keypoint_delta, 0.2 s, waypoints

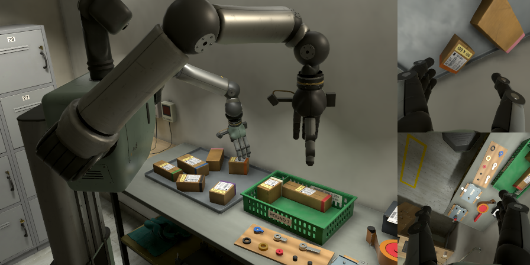R 239 392 848, 0 100 0, 18 0 98, 126, tips 0 -75 145, 23 74 147, 0 74 147, -23 74 147. L 132 736 1618, 9 95 31, -32 -27 91, 111, tips 0 66 145, 23 -64 147, 0 -63 147, -23 -64 147. Base. Camera 869, -3 37 93, 100 7 0

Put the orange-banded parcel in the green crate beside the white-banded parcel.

R500500500500500500500500500 L503499511464519473528491487t500500500i500500500m500499500r500500500 B500500500
